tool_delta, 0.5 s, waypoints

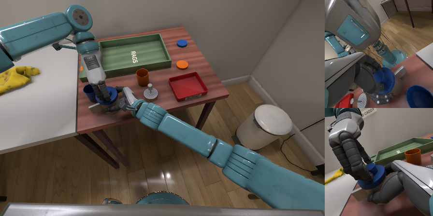R -204 469 338, -90 44 3, 3 1 100, 62, tips 15 9 125, 21 85 125, 4 87 125. L -210 413 336, 0 100 -1, -45 0 89, 30, tips 3 -24 123, 23 -66 124, 5 -72 125. Camera 512, 0 84 55, 100 0 0

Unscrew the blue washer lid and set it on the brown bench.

R500500501499500500485t505547487i499468494m500482497 L498499506500499438486t523462485i497520493m499517495
